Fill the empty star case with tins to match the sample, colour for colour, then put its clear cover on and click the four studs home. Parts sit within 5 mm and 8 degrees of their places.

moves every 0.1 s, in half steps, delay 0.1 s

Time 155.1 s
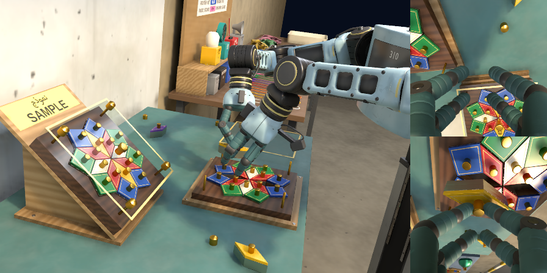C521 R530598496501591458600500502009t518487631i519513631m481509629r481491629e565559586 L525588443462591518457500410022t518519632i519481631m481482631r481518631e601528380

R506562489
R502544502
R503522504500500502500
hold
hold
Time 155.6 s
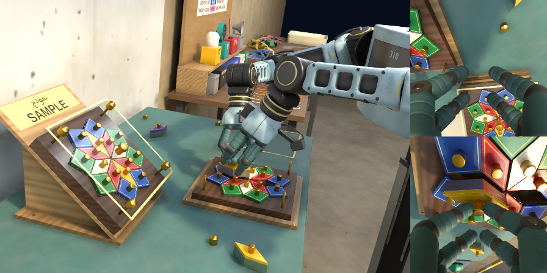C521 R531608492503591458600500507009t518487631i519513631m481509629r481491629e565564583 L525588443462591518457500410022t518519632i519481631m481482631r481518631e601528380

hold
hold
hold
R501498504
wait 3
R503500504498500500500 L505504497500510500500
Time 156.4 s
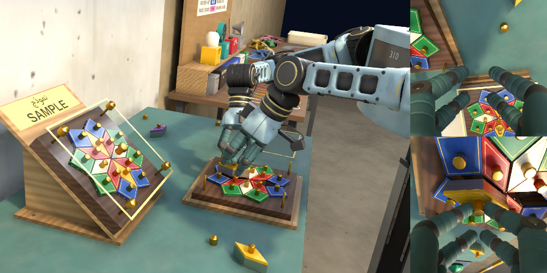C521 R531608492503591458600500508009t518487631i519513631m481509629r481491629e565564583 L525588443462591518457500410022t518519632i519481631m481482631r481518631e601528380

R501500506498502500500 L506510491500520500500
R501502504 L509516484500532500500
R501504504 L512520477500540500500e520508490
R502508502 L511524475500544502500e520508490
R502512502 L513524475500546502500
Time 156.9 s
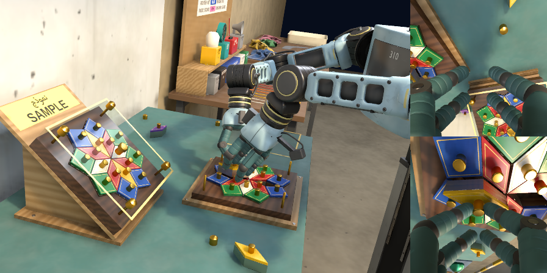C521 R531609493503590457600500507009t518487631i519513631m481509629r481491629e566564584 L527591440466591525441500419022t518519632i519481631m481482631r481518631e603530378

R502520502 L513524475500546500500
R502526502 L513526475500548500500
R502528502 L513526475498548500500
R500526502498498502500 L513526475498548500500
R500520502 L515524473500548500500
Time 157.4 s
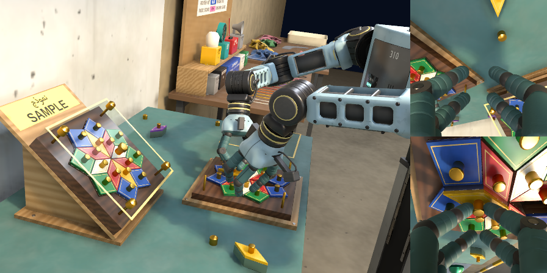C521 R531614493503590457600500507009t518487631i519513631m481509629r481491629e566566583 L529597435476591535418500443022t518519632i519481631m481482631r481518631e607532377

R502516502i500497499 L515524473500548500500
R502508502500500500500t500501500i500499500 L513524473500548500500
R502500502t500499500i500501500m500501500r500499500 L513526473500546500500
R503472504t500496500i500503500m500504500r500496500 L513526473500546500500
R501442506500502500500t500495499i500505499m500505500r500495500 L515526473498546500500
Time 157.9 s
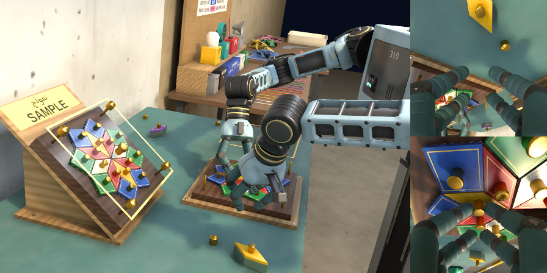C521 R531616493502590457600501507011t518487631i519514631m481509629r481491629e567567583 L532601430488591541404500471022t518519632i519481631m481482631r481518631e607535377

R498418519500512500500t500496500i500504500 L515524473498548502500
R491410536500524500500t500497500i500503500m500505501r500496501 L515524474498548500500
R487424556500536500500m500504501r500496501 L515524473500548500500
R483442569500544500500m500504501r500496501 L515526474500546500500
R480462573500548498500m500503501r500497501 L512532477500540500500
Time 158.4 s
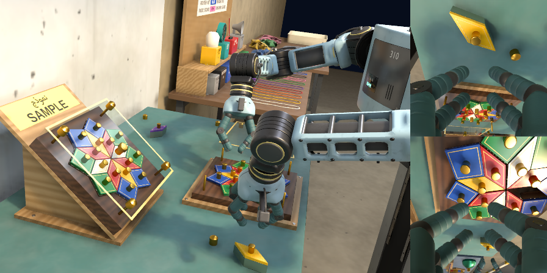C521 R530602497497590457600501496020t518481631i519518631m481515630r481485630e567561588 L535607424502590542400500505022t518519632i519481631m481482631r481518631e604537378

R481470575500548498500 L511536482498532500500
R481476575502548498500 L508528488498520500500e485502507
R481478575502550500500e528478549
R481478577502550500500r500499500
R481476577500550500500
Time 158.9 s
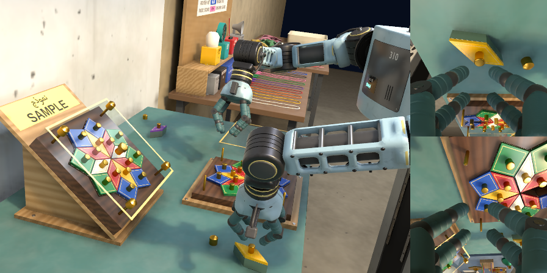C521 R524595514482590461591501459021t518481631i519518631m481518631r481482631e573558599 L536613420511591541404500526022t518519632i519481631m481482631r481518631e601538379

R481476577500548500500
R481478575500548498500
R481478577500548498500
R482478575500548500500
R486480564500542500500
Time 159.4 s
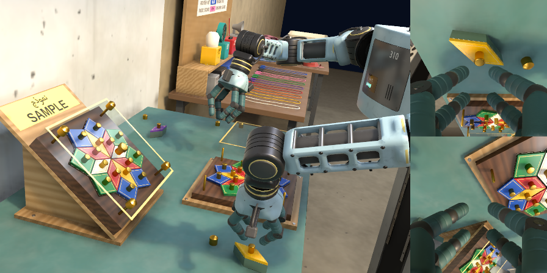C521 R520590530470590469571500430021t518481631i519518631m481518631r481481631e579553608 L536613420511591541404500526022t518519632i519481631m481482631r481518631e601538379

R490484551502534500500
R494490532
R497496517502510500500
hold
hold
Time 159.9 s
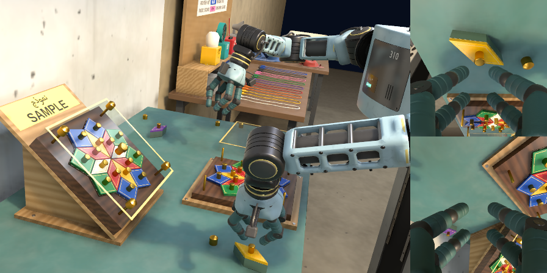C521 R517588539465591476557500418021t518481631i519518631m481518631r481481631e583551612 L536613420511591541404500526022t518519632i519481631m481482631r481518631e601538379

hold
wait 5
L502510500
L502520500
L502528500
R502500500 L502528500
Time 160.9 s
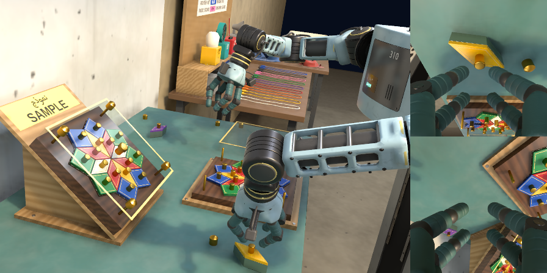C521 R518588539465591476557500418021t518481631i519518631m481518631r481481631e583551612 L537615420512591541404500526022t518519632i519481631m481482631r481518631e600538380

L502520500
hold
hold
Lt500494500i500506500m500504500r500495500
hold
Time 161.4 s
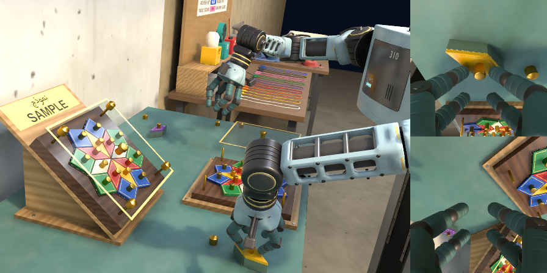C521 R518588539465591476557500418021t518481631i519518631m481518631r481481631e583551612 L537618420511591541404500526022t518519632i519481631m481482631r481518631e599540380

R502498500 Lt500494499i500501499m500504500r500495500
Lt500499499i500500499m500504500r500496500
Lt500496498i500506498m500502499r500498499
Lt500495499i500509498m500504499r500496499
L502494502r500497498
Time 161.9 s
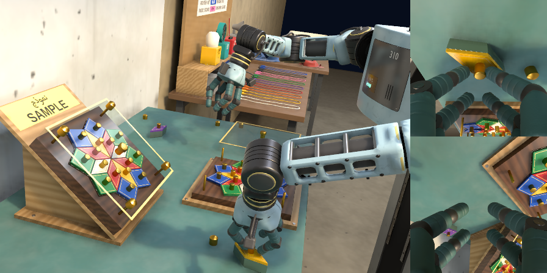C521 R517588538465591476557500418021t518481631i519518631m481518631r481481631e582551612 L537619420511591541404500526016t518514631i519482631m481487631r481512631e599540380

L502472502m500502499
L501444504t500497499m500502499r500498499
L506420519500496500500
L511408543500492500500
L517420576500486500500
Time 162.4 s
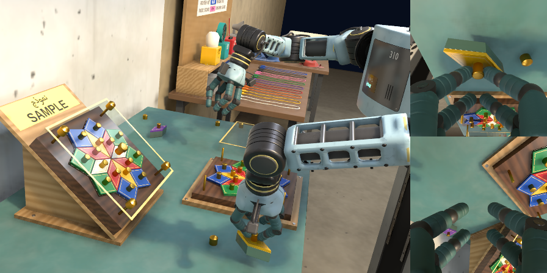C521 R517588538465591476557500418021t518481631i519518631m481518631r481481631e583551612 L537610421511591541403500525009t518512631i519486631m481490629r481509629e601537379

L523438604500482500500
L529456623502478500500
L528464631502474500500
L531472633502474500500
L531480634502474500500e458482525
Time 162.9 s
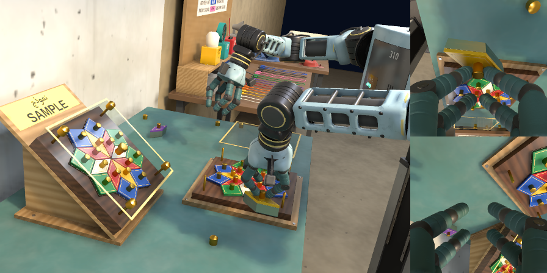C521 R517588538465591476557500418021t518481631i519518631m481518631r481481631e582551612 L541598443504591541401500511009t518512631i519486631m481490629r481509629e602534379

L531488634502474500500
L532494636502474500500
L532498636502474500500
L532500636502474500500
L532500636502474500500
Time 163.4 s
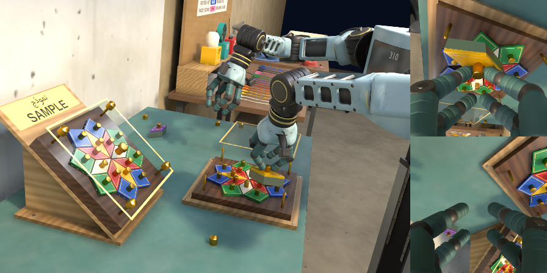C521 R517588538465591476557500418021t518481631i519518631m481518631r481481631e582551612 L547597471497591541400500492009t518512631i519486631m481490629r481509629e592530385

L530504631502474502500
L525524603502480502500e435494574
L519548572502486502500e452508557
L511562536e470520535
L507562515
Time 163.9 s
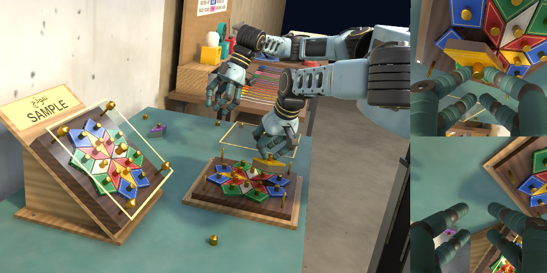C521 R517588539465591476557500418021t518481631i519518631m481518631r481481631e582551612 L551601493490591540403500477009t518512631i519486631m481490629r481509629e578528399

L502544502
hold
hold
hold
L504500499
hold
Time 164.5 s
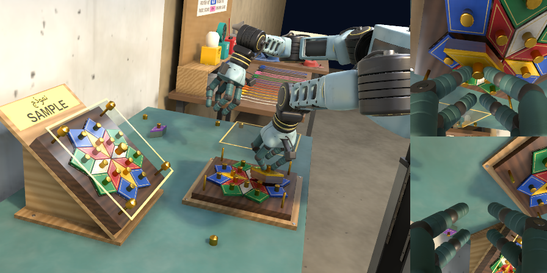C521 R518588539465591476557500418021t518481631i519518631m481518631r481481631e583551612 L551608494490591541403500477009t518512631i519486631m481490629r481509629e575532402

R511504506500496500500t500495500i500506500m500506500r500495500
R526510517504490497500 L500502498500500498500
R546520536505480493500r500495500 L500504498
R566530552508472490500 L500504498498500498500
R578536564510466488500 L502506500
R585540568512462487500 L502510500
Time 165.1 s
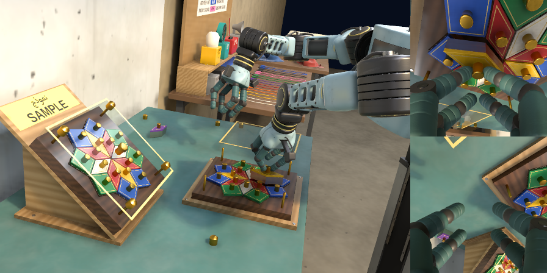C521 R523591543470592475564500423031t518476631i519524631m481523631r481476631e588549616 L551609494491591541403501477009t518512631i519486631m481490629r481509629e575532402

R588540570514460487500 L504518499
R590542570516460487500 L502526498
R590542570516460487500 L502528498
R592542569516460489500 L502526498
R592542569516460489500 L504522497
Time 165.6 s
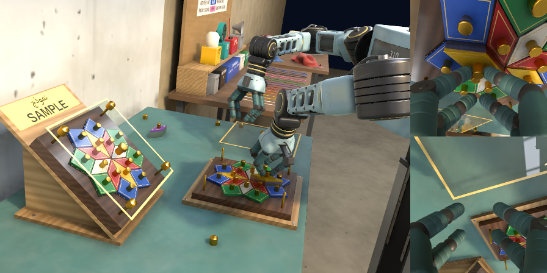C521 R541600558484596478583501444032t518476631i519524631m481524631r481476631e604541624 L551613494491591540403501477009t518512631i519486631m481490629r481509629e575534403

R592540569516460491500 L504518497
R579542559514466491500 L502512498t500498499i500502499
R558542543511476494500 Lt500501500i500501500
R536536525507484496500 L502488500t500502500i500498500m500498500r500502500
R519524513 L502464498t500504500i500496500m500495500r500505500
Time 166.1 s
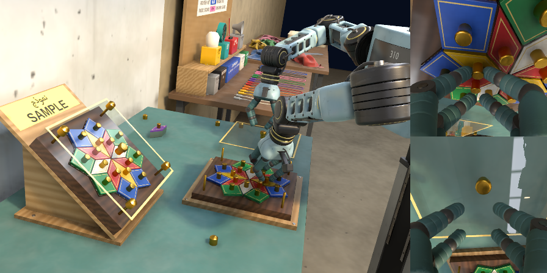C521 R557608570494599485594500465032t518476631i519524631m481524631r481476631e617532626 L551617494491591540403501477010t518512631i519486631m481490629r481509629e574536404

L500436492500496500500t500504500i500495500m500496500e510464488
R504502499 L498416478500490500500t500504500m500497500r500504500e521454473
L496416458502480500500i500499500m500497501r500504501e536456456
L491430435502470500500m500496501r500504501e550466443
L485448417500462500500m500496502r500504502
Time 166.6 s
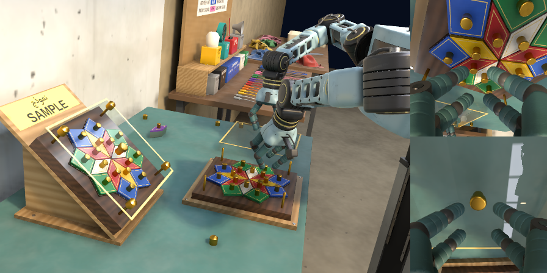C521 R560612573496599487595500470032t518476631i519524631m481524631r481476631e618531626 L551605491489591540404500472020t518518631i519481631m481486629r481514629e577530399

L484462409500458500500m500497501
L483472406500456500500r500502501
R502498500 L483476406500456500500
L485476405500456500500r500501500
L485476405500456500500
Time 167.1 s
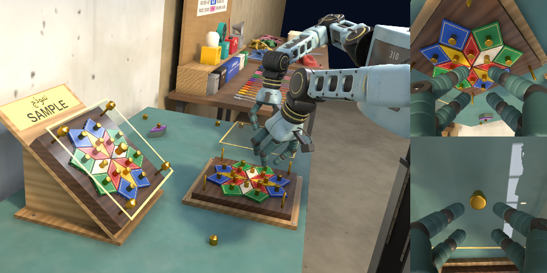C521 R560612573496599487595500470032t518476631i519524631m481524631r481476631e618531626 L547596473478591536416501446020t518518631i519482631m481482631r481518631e591527386

L485478403498454500500
L485478403498454500500e568500464
L483478404498454500500
L485476403498456500500
L486478413500460500500
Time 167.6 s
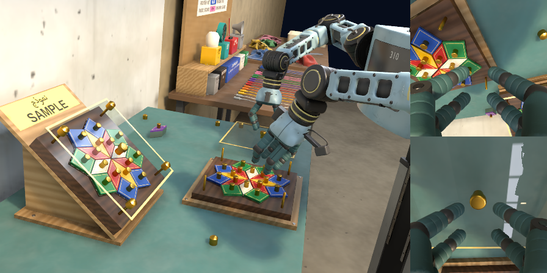C521 R560612573496599487595500470032t518476631i519524631m481524631r481476631e618531626 L543591453467591527437500422020t518518631i519482631m481482631r481518631e605528378

L489482427500466500500
L492488449498476500500
L496494472498486500500
hold
hold
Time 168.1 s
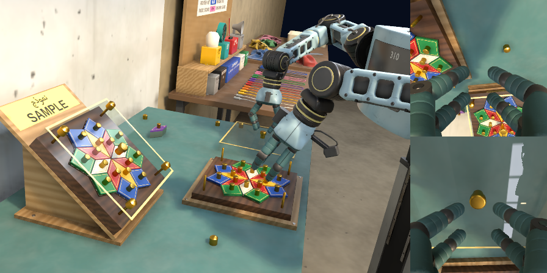C521 R560612573496599487595500470032t518476631i519524631m481524631r481476631e618532626 L541588440462591519455501411020t518518631i519482631m481482631r481518631e614530374

L502498500
hold
R502500500
R502512500
R502524500
R502532500 L502500500
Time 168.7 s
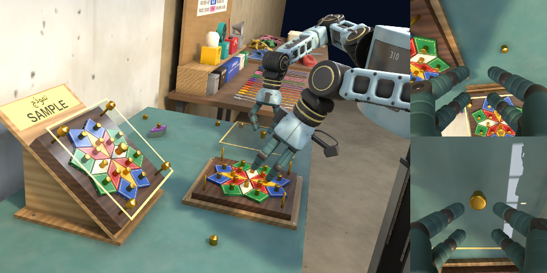C521 R560612573496599487595500470032t518476631i519524631m481524631r481476631e618532626 L541588439462591518457500410020t518518631i519482631m481482631r481518631e614530374

R502532500
R504524499
hold
hold
Rt500506500i500494500m500495500r500506500
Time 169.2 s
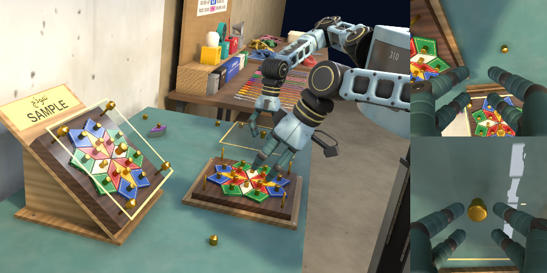C521 R560618573496599487595500470032t518476631i519524631m481524631r481476631e616534626 L541588439462591518457500410020t518518631i519482631m481482631r481518631e614530374

Rt500503500i500498500m500499500r500502500
Rt500505498i500492498m500493498r500507498
Rt500505500i500495500m500496500r500505500
hold
Rt500498501i500497501m500498501
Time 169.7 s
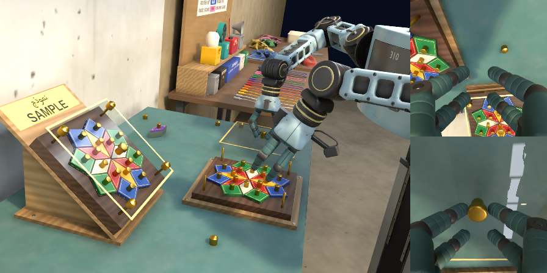C521 R560618573496599487595500470020t518482631i519518630m481518630r481482630e616534626 L541588439462591518457500410020t518518631i519482631m481482631r481518631e614530374

Ri500496501m500497501r500504501
Ri500501500m500496501
Rm500496500r500504500
Rt500505499i500495498m500497499r500503499
Rt500509497i500488496m500493496r500508496
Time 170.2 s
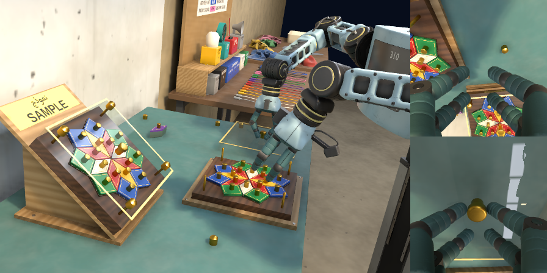C521 R561618573496599487595500470022t518479631i519517631m481514631r481487631e616534626 L541588439462591518457500410020t518518631i519482631m481482631r481518631e614530374

Rt500510497i500486495m500491496r500509495
R502496500r500508496
R500480500i500487495
R500458500
R500430500
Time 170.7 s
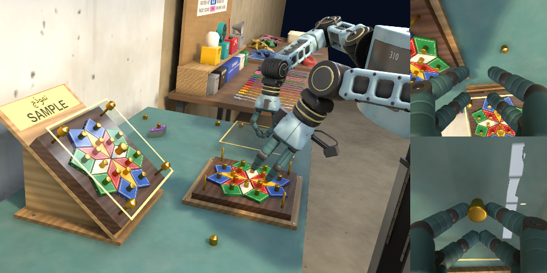C521 R560617573496599487595500470016t518483631i519515631m481507628r481494627e616534626 L541588439462591518457500410020t518518631i519482631m481482631r481518631e614530374

R502412498
R501398485
R498400468
R486426431
R477458396
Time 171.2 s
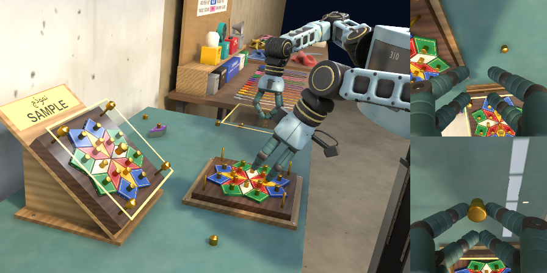C521 R560599570495599487595501470016t519482631i519515631m481507628r481494627e620529626 L541588439462591518457500410020t518518631i519482631m481482631r481518631e614530374

R470484371500498500500e366596474
R468494362
R470496359
R471498359500498500500
R474498360
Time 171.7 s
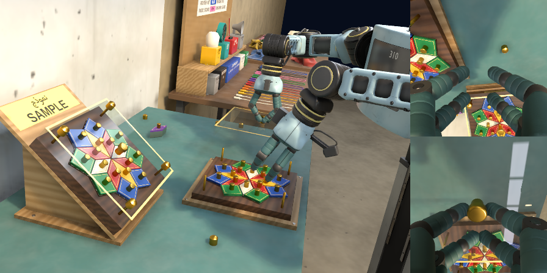C521 R553596544496599487596500471016t519482631i519515631m481507628r481494627e595547620 L540588439462591518457500410020t518518631i519482631m481482631r481518631e614530374

R472496361498496502500
R472496361
R470496361
R470496361
R472498363500498500500
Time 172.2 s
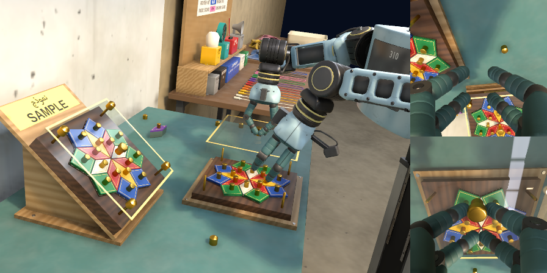C521 R547596515496599487596500472016t519482631i519515631m481507628r481494627e571558597 L541588439462591518457500410020t518518631i519482631m481482631r481518631e614530374

R473496367
R475500378498498502500
R482520410
R489540445
R495550476
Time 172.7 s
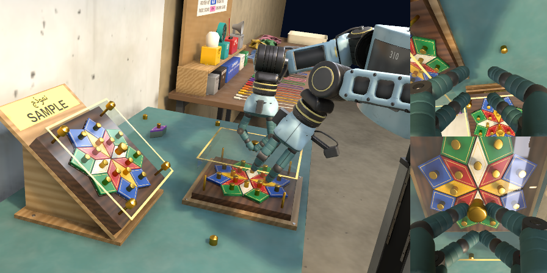C521 R541598490497599488596500473016t519482631i519515631m481507628r481494627e560560571 L541588439462591518457500410020t518518631i519482631m481482631r481518631e614530374

R499548494
R500532502
hold
hold
hold
